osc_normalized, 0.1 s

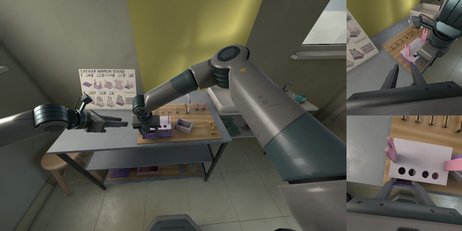R 568 107 51, 20 1 -98, 3 -100 0, 65. L 562 234 171, 58 -45 -68, -61 -79 1, 40. Base. Head -3 42. Camera 139 -2 589, 74 -4 -67, -5 -100 0

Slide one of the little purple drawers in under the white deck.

[0.000, 0.000, 0.000, 0.000, 0.000, 0.000, 0.14, 0.000, 0.000, 0.000, 0.000, 0.000, 0.000, 0.38, 0.000, 0.000, 0.000, 0.000, 0.000]
